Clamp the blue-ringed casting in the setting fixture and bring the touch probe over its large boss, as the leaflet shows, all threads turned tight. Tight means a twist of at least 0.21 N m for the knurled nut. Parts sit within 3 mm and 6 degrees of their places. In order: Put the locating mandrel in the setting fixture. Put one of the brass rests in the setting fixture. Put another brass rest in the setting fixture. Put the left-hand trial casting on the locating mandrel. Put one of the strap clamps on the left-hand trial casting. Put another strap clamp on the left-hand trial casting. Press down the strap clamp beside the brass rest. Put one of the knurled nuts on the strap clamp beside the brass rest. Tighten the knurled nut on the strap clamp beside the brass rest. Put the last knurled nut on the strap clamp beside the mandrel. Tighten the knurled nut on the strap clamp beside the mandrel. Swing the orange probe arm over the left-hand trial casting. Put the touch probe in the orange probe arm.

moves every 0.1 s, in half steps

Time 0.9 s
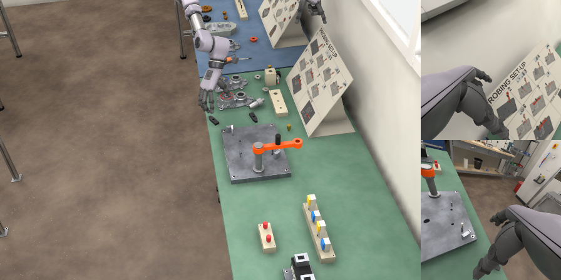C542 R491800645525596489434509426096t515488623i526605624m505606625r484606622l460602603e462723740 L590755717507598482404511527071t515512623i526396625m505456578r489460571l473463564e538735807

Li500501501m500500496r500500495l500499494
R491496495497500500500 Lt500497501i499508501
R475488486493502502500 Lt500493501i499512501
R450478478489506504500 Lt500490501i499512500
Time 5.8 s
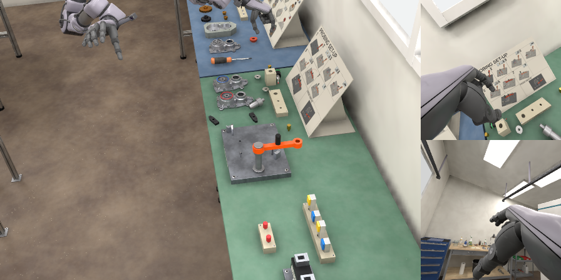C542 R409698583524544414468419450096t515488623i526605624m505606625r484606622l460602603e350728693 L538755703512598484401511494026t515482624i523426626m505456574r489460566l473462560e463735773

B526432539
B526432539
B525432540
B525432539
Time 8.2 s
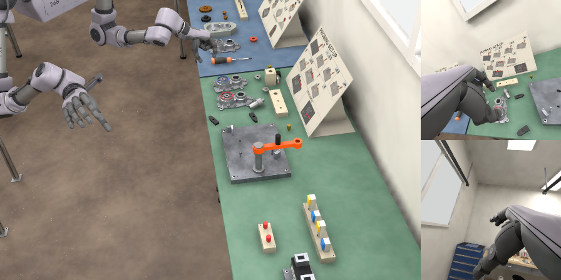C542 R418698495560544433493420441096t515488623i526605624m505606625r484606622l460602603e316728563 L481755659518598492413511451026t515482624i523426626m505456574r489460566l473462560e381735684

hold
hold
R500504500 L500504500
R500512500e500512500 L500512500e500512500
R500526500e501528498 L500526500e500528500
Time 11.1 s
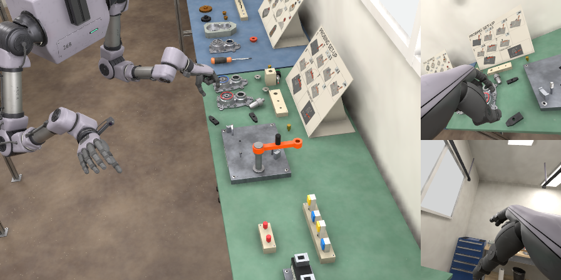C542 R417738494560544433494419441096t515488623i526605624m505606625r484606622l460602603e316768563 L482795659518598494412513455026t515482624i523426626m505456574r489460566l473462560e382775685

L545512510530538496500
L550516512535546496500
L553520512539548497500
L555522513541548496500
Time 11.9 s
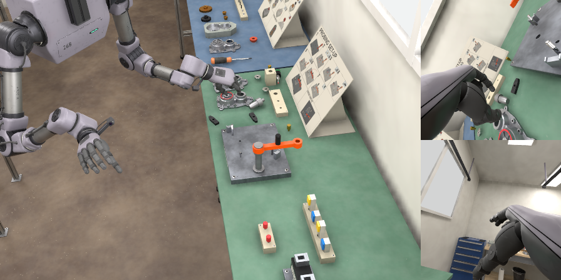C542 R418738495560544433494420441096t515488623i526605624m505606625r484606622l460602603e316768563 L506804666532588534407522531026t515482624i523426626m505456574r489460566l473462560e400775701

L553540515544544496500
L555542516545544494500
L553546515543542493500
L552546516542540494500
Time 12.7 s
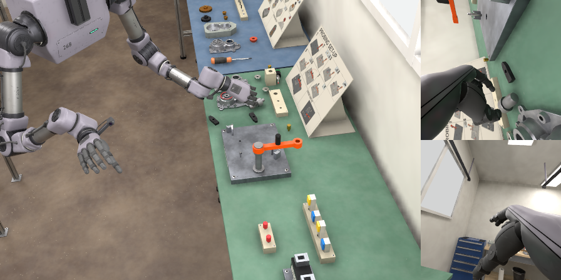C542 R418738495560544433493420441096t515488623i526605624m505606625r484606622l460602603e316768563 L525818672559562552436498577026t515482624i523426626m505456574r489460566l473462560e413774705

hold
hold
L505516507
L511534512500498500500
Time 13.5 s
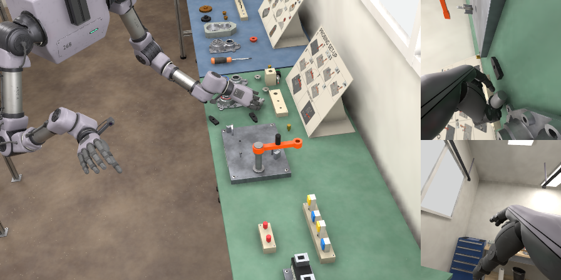C542 R418738495560544433493420441096t515488623i526605624m505606625r484606622l460602603e316768563 L528827675559562552435498576026t515482624i523426626m505456574r489460566l473462560e417773704

L505510504
hold
hold
hold
Lt500496500i499504500
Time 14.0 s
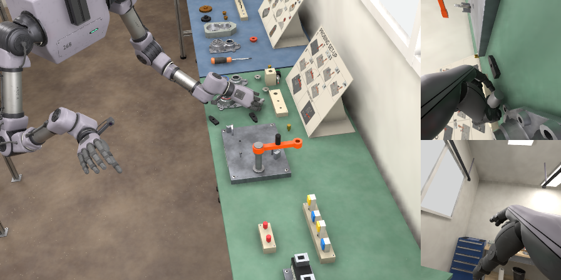C542 R418738495560544433493420441096t515488623i526605624m505606625r484606622l460602603e316768563 L529828676559562552435498576025t515482624i523426626m505456574r489460566l473462560e417773704

Lt500495500i499505500
Lt500495500i499505500
Lt500496500i499505500
Lt500496500i499505500
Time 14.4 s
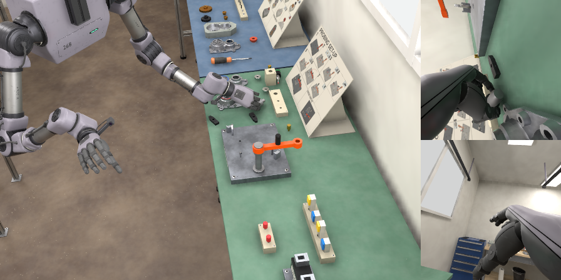C542 R418738495560544433493420441096t515488623i526605624m505606625r484606622l460602603e316768563 L529828676559562552435498576017t515476624i522433626m505456574r489460566l473462560e417773704

Lt500496500i499506500
Lt500496500i499506500
Lt500496500i500501500
Lt501494499i500508498m500500499
Lt502482495i499519493m500500497r500500497l500500498
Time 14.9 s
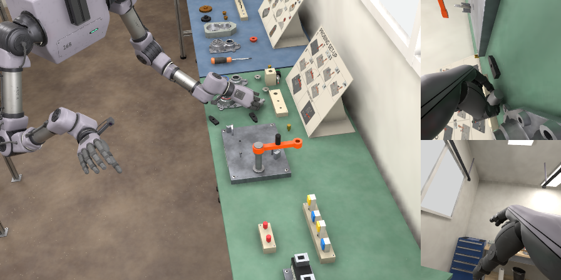C542 R417738495560544433493420441096t515488623i526605624m505606625r484606622l460602603e316768563 L529828676559562552436498576012t515473625i522435626m505456574r489460566l473462560e417773704

Lt503473490i498529487
Lt502481494i498521492m500500497r500500497l500500497
Lt502488496i499516494m500500497r500500497
Lm500500497r500500497l500500498
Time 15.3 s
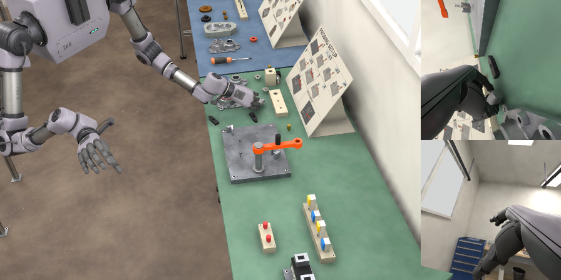C542 R417738495560544433494420441096t515488623i526605624m505606625r484606622l460602603e316768563 L529829676559562552435498576010t514471624i522436626m505456570r489460563l473462557e417773704

Lm500500497r500500497l500500498
Lm500500497r500500497l500500498
hold
Lm500500497r500499497l500499498
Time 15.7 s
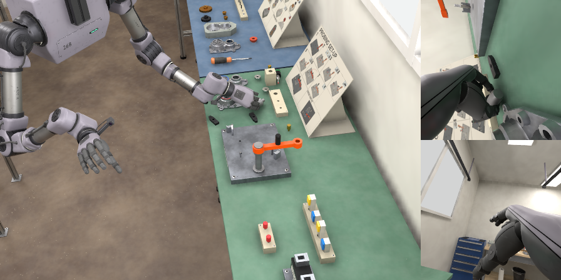C542 R417738495560544433494419441096t515488623i526605624m505606625r484606622l460602603e316768563 L529829676559562552435498576011t515472624i522437626m505456566r489460558l473462554e417773704

hold
L503496500m500500497l500499498
Lm500499498r500499499l500499498
hold
hold
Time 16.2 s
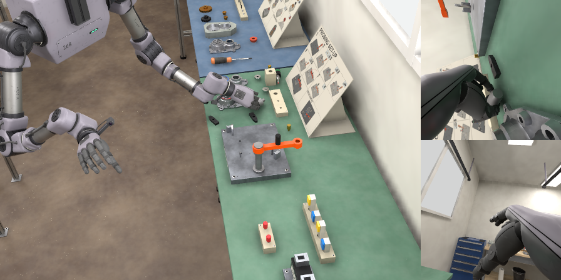C542 R417738495560544433494420441096t515488623i526605624m505606625r484606622l460602603e316768563 L529828676559562552435498576011t515473624i522437626m505455563r488458556l472461551e418773704

Lr500499499l500499499
L500494500
L501476498
L501458493494498500500
L501450472476488503500t502485496i499516494
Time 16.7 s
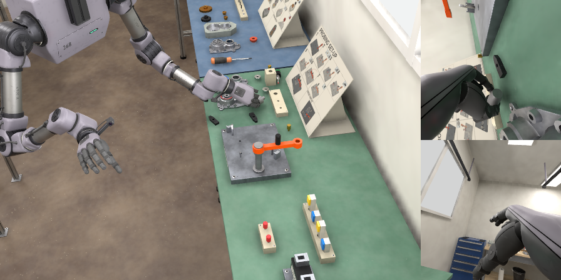C542 R417738495560544433494420441096t515488623i526605624m505606625r484606622l460602603e316768563 L529824675559563551435499576011t515473624i522437626m505455563r488457555l472460551e417773705

L501456450458478509500t502482495i498520492
L503464436447472512500t502478493i498522490
L504470435444472512500t503475492i498525489
L504472437444472512500t504472490i498528487
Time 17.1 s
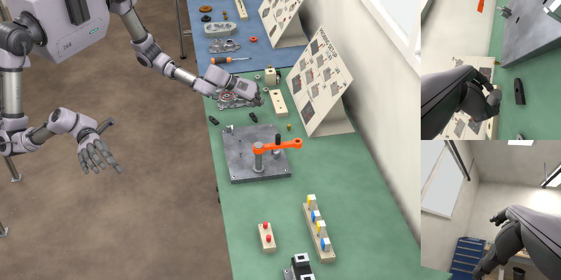C542 R417738494560544433493419441096t515488623i526605624m505606625r484606622l460602603e316768563 L529817662545583534422518559011t514472624i522437626m505455563r488457555l472460551e418774700

L503474436444470515500t504470489i497531485
L503478439446472517500
L501480438444472515500
L503482439444472515500t506470488
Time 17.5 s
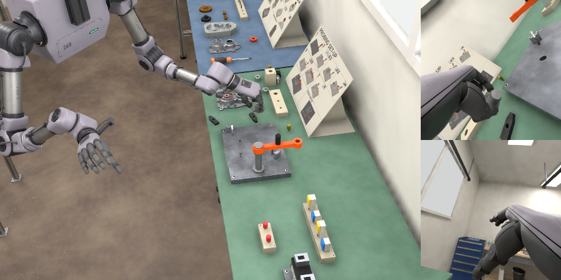C542 R417738495560544433493419441096t515488623i526605624m505606625r484606622l460602603e316768563 L529813648530595503409528530010t512472624i522438626m505455563r488457555l472460551e421774693

L501486438445472518500
L503488436446472519500
L503490436445472521500
L501492438446474522500
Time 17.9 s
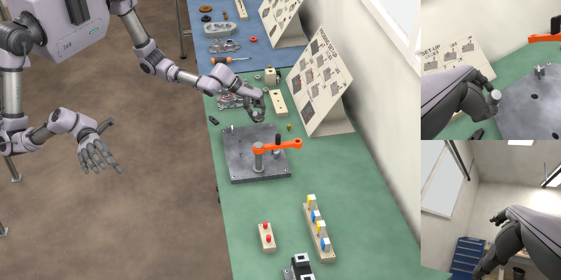C542 R417738495560544433493419441096t515488623i526605624m505606625r484606622l460602603e316768563 L529811632519593469402520500009t512471624i522438626m505455563r488457555l472460551e423774686

L501496438445474524500
L501498438448474524500t509470488
L501500435448474526500
L501504440452476525500
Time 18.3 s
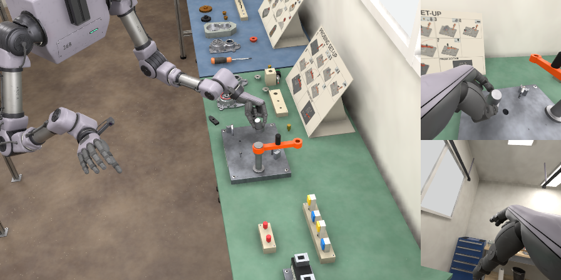C542 R417738495560544433493419441096t515488623i526605624m505606625r484606622l460602603e316768563 L528810617512577437403497477009t512471624i522438626m505455563r488457555l472460551e425773679

L501508450459480520500
L500514473477490512500
L499514492
L500510500499498502500
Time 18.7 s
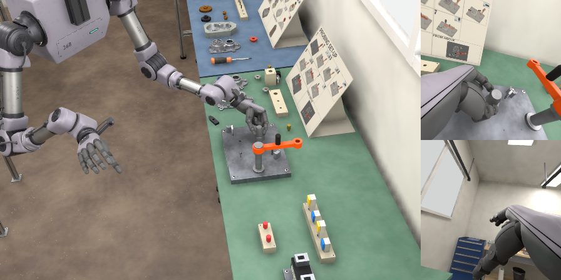C542 R417738495560544433493419441096t515488623i526605624m505606625r484606622l460602603e316768563 L528812610511564424406482470009t512471624i522438626m505455563r488457555l472460551e426772675

hold
Lt510470488i498530484
hold
hold
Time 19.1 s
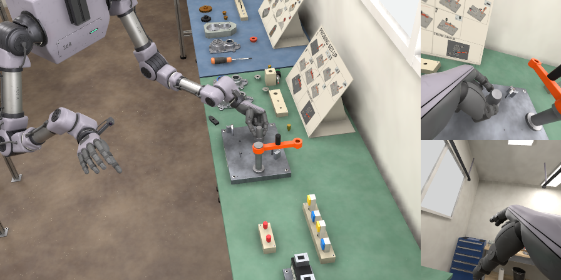C542 R417738495560544433494420441096t515488623i526605624m505606625r484606622l460602603e316768563 L528813610512564424407481470010t513471624i522438626m505455563r488457555l472460551e426772674

L503502500503502500500
L505504497506502502500
L507504495506500502500
L504504495506498502500
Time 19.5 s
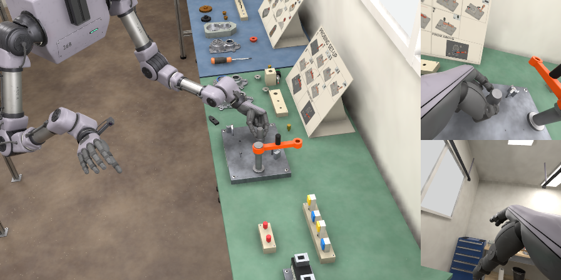C542 R417738495560544433493419441096t515488623i526605624m505606625r484606622l460602603e316768563 L529814609511566426407481470010t514472624i522438625m505455563r488457555l472460551e427772673

L501506498
hold
L503502500
L503502500
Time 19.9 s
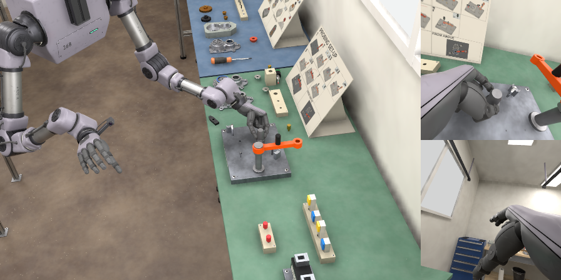C542 R417738495560544433494420441096t515488623i526605624m505606625r484606622l460602603e316768563 L529815609511568427407481469010t514472624i522438625m505455563r488457555l472460551e427771672

L500504500
L500504500
L499506502
L499510502
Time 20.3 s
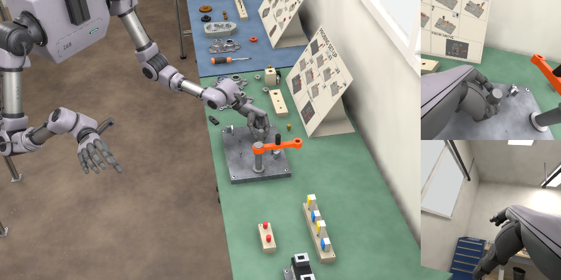C542 R418738495560544433493419441096t515488623i526605624m505606625r484606622l460602603e316768563 L529816609511567427407481469010t515472624i522438625m505455563r488457555l472460551e427771672

L499498502
hold
hold
hold
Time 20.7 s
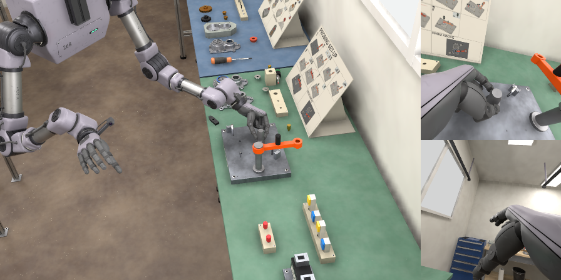C542 R417738495560544433494420441096t515488623i526605624m505606625r484606622l460602603e316768563 L529816609511568427407481469010t515472624i522438625m505455563r488457555l472460551e427771672

hold
hold
L502496501
L502494501
L500492500
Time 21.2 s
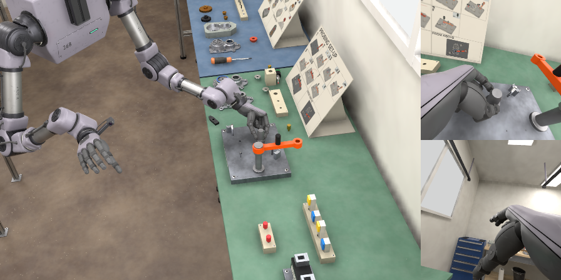C542 R417738495560544433494420441096t515488623i526605624m505606625r484606622l460602603e316768563 L529816609511568427407481469010t515472624i522438625m505455563r488457555l472460551e427771672

L500494500501502496500
L500498500501502493500
L499500502501500493500
hold
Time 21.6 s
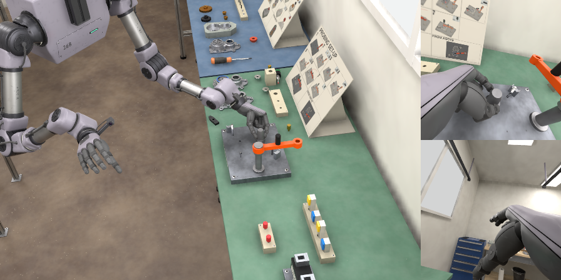C542 R417738495560544433494420441096t515488623i526605624m505606625r484606622l460602603e316768563 L529815609513568428406485469010t515472624i522438625m505455563r488457555l472460551e426772672

L500500500500500497500
L501502498
hold
L501502498
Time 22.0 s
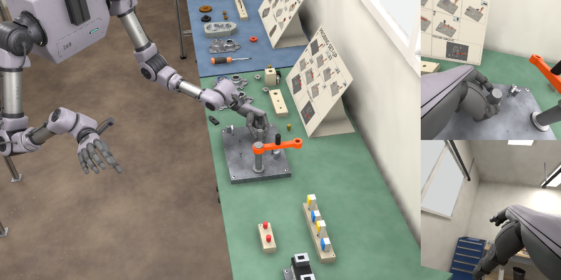C542 R417738495560544433494419441096t515488623i526605624m505606625r484606622l460602603e316768563 L529816609514568428406486469010t515472624i522438625m505455563r488457555l472460551e426772672

hold
L500506500
L499510502
L499498502t505469488i498529485
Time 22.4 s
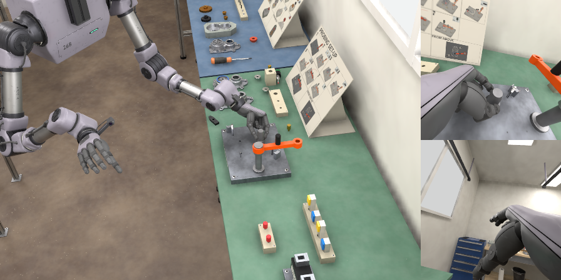C542 R418738495560544433493419441096t515488623i526605624m505606625r484606622l460602603e316768563 L530816609514567427406486469010t516472624i522438625m505455563r488457555l472460551e426772672

hold
hold
hold
hold
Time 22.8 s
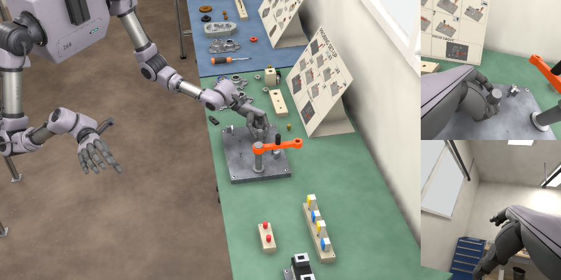C542 R417738495560544433494420441096t515488623i526605624m505606625r484606622l460602603e316768563 L529816609513568428406486469010t515472624i522438625m505455563r488457555l472460551e426772672

hold
hold
L500496500
L500494500
L502492501502500501500
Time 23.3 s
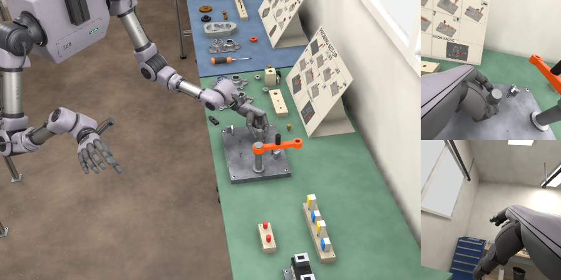C542 R417738495560544433494420441096t515488623i526605624m505606625r484606622l460602603e316768563 L529816609513568428406486469010t514472624i522438625m505455563r488457555l472460551e426772672

L502494501
L502498501
L500502500
L500502500
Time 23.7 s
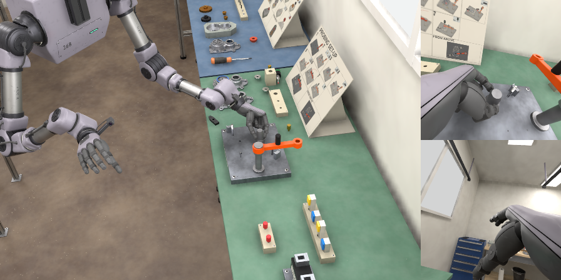C542 R417738495560544433494420441096t515488623i526605624m505606625r484606622l460602603e316768563 L529816609513568428406485469010t514472624i522438625m505455563r488457555l472460551e426772672

L500502500
L500502500
L500504500
L500508500
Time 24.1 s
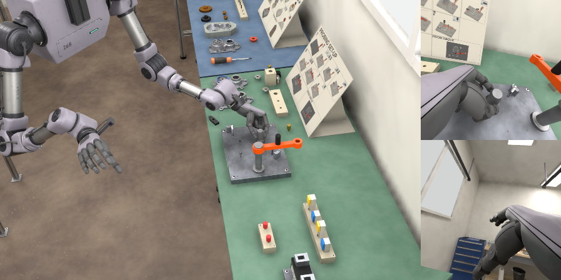C542 R418738495560544433493419441096t515488623i526605624m505606625r484606622l460602603e316768563 L529816609513568428406486469010t514472624i522438625m505455563r488457555l472460551e426772672

L500498500
L499498502
hold
hold
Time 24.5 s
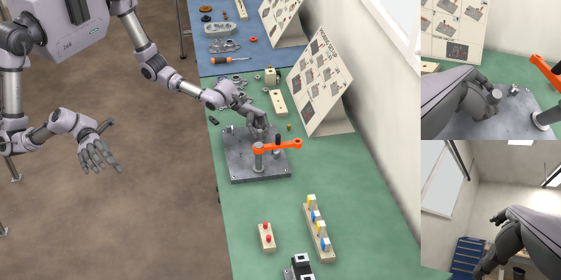C542 R417738495560544433493420441096t515488623i526605624m505606625r484606622l460602603e316768563 L529816609513568428406485469010t514472624i522438625m505455563r488457555l472460551e426772672

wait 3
L500496500
L500494500
L500492500500500503500
L500494497499500504500
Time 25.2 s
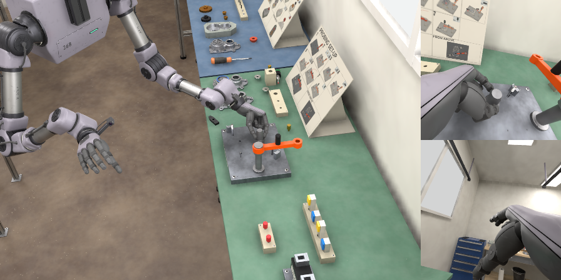C542 R417738495560544433494420441096t515488623i526605624m505606625r484606622l460602603e316768563 L529815609512569428406484469010t514472624i522438625m505455563r488457555l472460551e426772672

L503498497497500503500
L501502498
L502502501t508469487
L500502500
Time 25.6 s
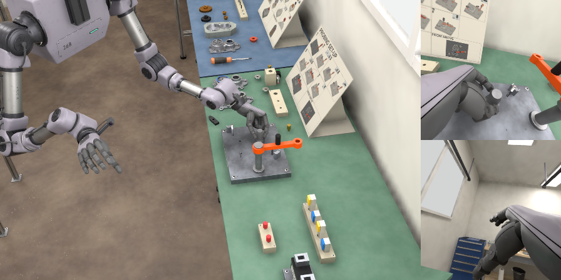C542 R417738495560544433494420441096t515488623i526605624m505606625r484606622l460602603e316768563 L529816609511568427406483469010t514472624i522438625m505455563r488457555l472460551e427772672

L500502500
L500502500
L500506500
L500508500
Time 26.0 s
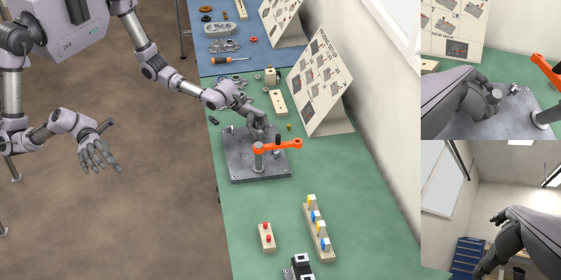C542 R417738495560544433494420441096t515488623i526605624m505606625r484606622l460602603e316768563 L529817609511568427406483469010t514471624i522438625m505455563r488457555l472460551e427772672

L500506500
L500506500
L500508500
L500508500
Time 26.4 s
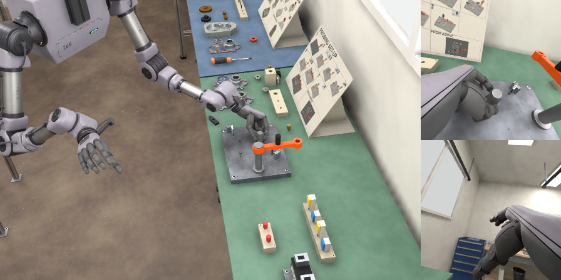C542 R417738495560544433494420441096t515488623i526605624m505606625r484606622l460602603e316768563 L529819609511568427406483469010t514471624i522438625m505455563r488457555l472460551e427771672

L500506500
L500506500
hold
hold
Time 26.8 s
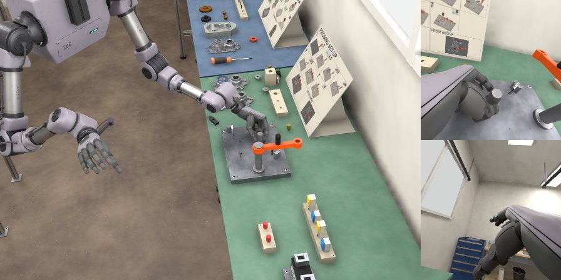C542 R418738495560544433493420441096t515488623i526605624m505606625r484606622l460602603e316768563 L529820609511568427406483469010t514471624i522438625m505455563r488457555l472460551e427771671

L500498500
hold
Lt509470488i498530485
hold
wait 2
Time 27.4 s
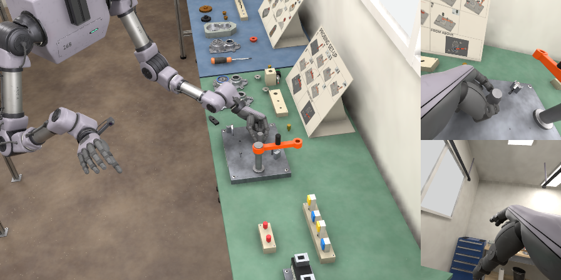C542 R418738495560544433493420441096t515488623i526605624m505606625r484606622l460602603e316768563 L529820609511568428406483469010t515471624i522438625m505455563r488457555l472460551e427771671

L501500498t504484495i499516494
Lt499500500i500501500
Lt500501500i500499500
hold
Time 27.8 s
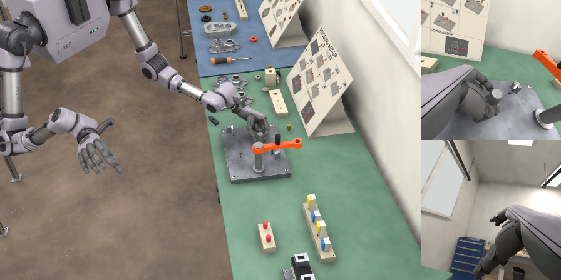C542 R418738495560544433493420441096t515488623i526605624m505606625r484606622l460602603e316768563 L529820609511568427406483469013t514473624i522436626m505455563r488457555l472460551e427771671

Lt501500500i500499500
Lt501500500
Lt500504500i500495500m500500501r500500501
Lt501508500i501492500m500501505r500502505l500501504
Lt501509500i501492500m500500506r500503506l501503505
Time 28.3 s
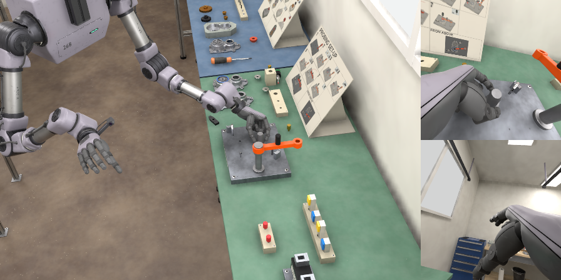C542 R418738495560544433493420441096t515488623i526605624m505606625r484606622l460602603e316768563 L529820609511568427406483469021t515479624i523430626m505456566r488459558l472461553e427771671

Lt500505500m500500506r500502507l501502506
Lt500501500m500500506r500501506l500501505
Li500499500m500501505r500500504
L498494506l500500502
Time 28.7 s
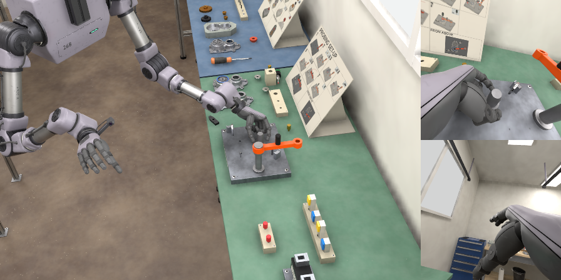C542 R418738495560544433493420441096t515488623i526605624m505606625r484606622l460602603e316768563 L529820609511568427406483469025t515482624i523426626m505456573r489460565l473462559e427771671

L496484517r500500501l500500501
L489476531
L480472538
L477474536
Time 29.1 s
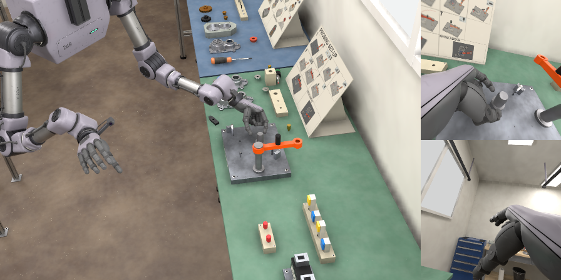C542 R418738495560544433494420441096t515488623i526605624m505606625r484606622l460602603e316768563 L526814616512568428406483469025t515481624i523426626m505456574r489460566l473462559e424773678

L481482525
L490488515
hold
hold
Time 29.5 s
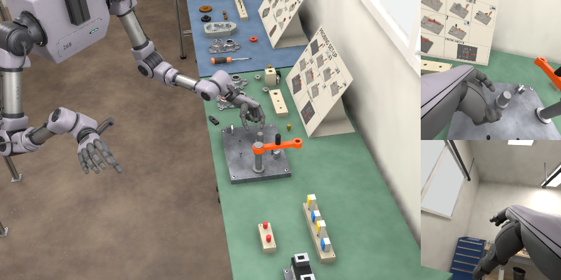C542 R418738495560544433494420441096t515488623i526605624m505606625r484606622l460602603e316768563 L524812618511568427406483469025t515481624i523426626m505456574r489460566l473462559e421774682

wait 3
L500502500
hold
L500502500
hold
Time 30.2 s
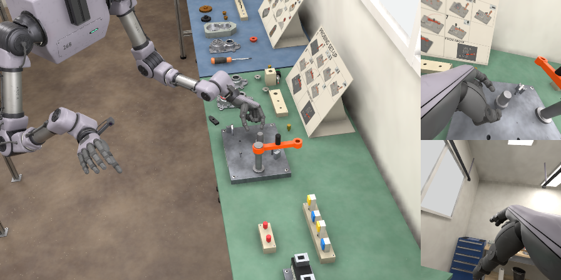C542 R418738495560544433493420441096t515488623i526605624m505606625r484606622l460602603e316768563 L524813618511568427406483469025t515481624i523426626m505456574r489460566l473462559e421774682

hold
L502496523500494503500t500499500i500502500
L508492549502488507500t500495500i500505500
L511488579504484511500i500505500
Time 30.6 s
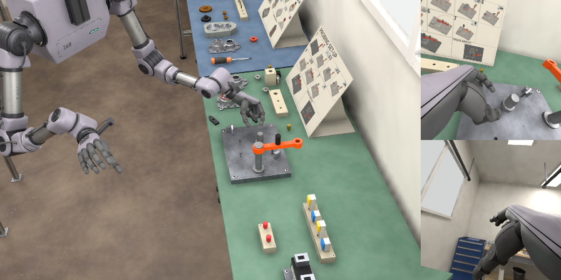C542 R417738495560544433494420441096t515488623i526605624m505606625r484606622l460602603e316768563 L525812625513569429409480464021t515479624i523429626m505456574r489460566l473462559e422774685

L515484598504478514500i500504500
L518484614504474517500t500501500
L517484618504474517500t500496499i499506498r500500499
L517482621505472515500t499500500i500501500r500499500
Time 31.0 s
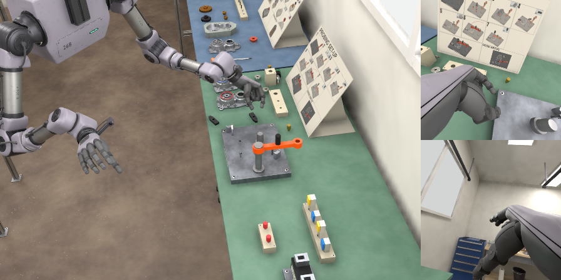C542 R418738494560544433494420441096t515488623i526605624m505606625r484606622l460602603e316768562 L529808650518573434421471447015t515476624i522434625m505456574r489460565l473462559e425771703

L519484622505470512500
L518488619505470512500t500496500i499504500m500500499r500499500l500500499
L517490618506470511500t500500501i500499500m500500501r500500501l500500501
L518492619506470508500t500499500
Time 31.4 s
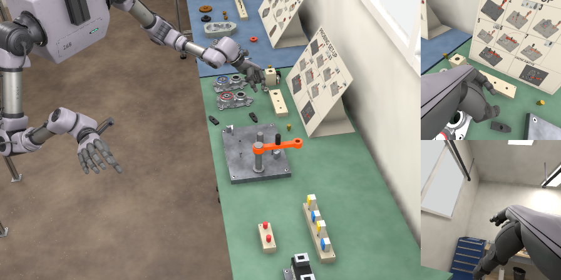C542 R418738495560544433494420441096t515488623i526605624m505606625r484606622l460602603e316768562 L533806676526577442438467429014t515475624i522435625m505457574r489459566l473462559e431762724

L517494621506470508500m500500501l500500501
L517496621506470505500
L517498621507468504500
L517500621509468502500
